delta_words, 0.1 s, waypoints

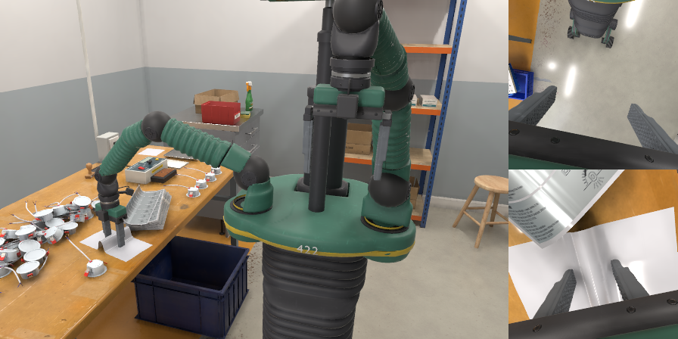R -503 749 1242, 0 100 0, 86 0 -51, 56. L 158 240 648, 0 100 0, 96 0 -26, 110. Base. Camera 762, 0 35 94, 100 -1 0

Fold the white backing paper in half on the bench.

R right 1 down 2 away 1 tipaway 0 close 3 L left 1 away 1 tipaway 0 B500500500
